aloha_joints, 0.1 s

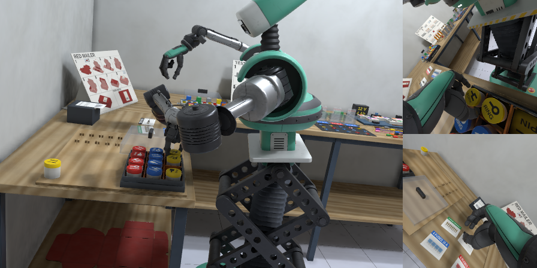R joints 83 101 -57 125 101 -65 2, 417 -341 1044, 1 0 -100, 91 41 1, 16, tips 15 31 124, 24 62 125, 6 62 125, -10 40 66, -22 39 59. L joints 70 56 -75 125 103 -69 -57, 317 71 861, 0 -1 -100, 47 88 -1, 36, tips 15 -11 124, 15 -82 125, 6 -43 71, -10 -41 62, -22 -40 56. Torso joints 221. Camera 169 1317 1298, 5 -96 -28, -99 -9 13
[1.229, 0.978, -1.309, 2.178, 1.791, -1.200, -0.995, 0.38, 0.015, -0.011, 0.124, 0.015, -0.082, 0.125, 0.006, -0.043, 0.071, -0.010, -0.041, 0.062, -0.022, -0.040, 0.056, 1.451, 1.768, -1.001, 2.186, 1.767, -1.129, 0.032, 0.17, 0.015, 0.031, 0.124, 0.024, 0.062, 0.125, 0.006, 0.062, 0.125, -0.010, 0.040, 0.066, -0.022, 0.039, 0.059, 0.221]

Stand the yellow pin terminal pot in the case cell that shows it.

[1.249, 0.980, -1.289, 2.190, 1.814, -1.221, -0.976, 0.38, 0.015, -0.011, 0.124, 0.015, -0.083, 0.125, 0.007, -0.043, 0.074, -0.010, -0.042, 0.064, -0.022, -0.040, 0.058, 1.451, 1.769, -1.002, 2.186, 1.767, -1.129, 0.032, 0.17, 0.015, 0.032, 0.124, 0.024, 0.062, 0.125, 0.006, 0.061, 0.125, -0.010, 0.040, 0.066, -0.021, 0.039, 0.059, 0.221]
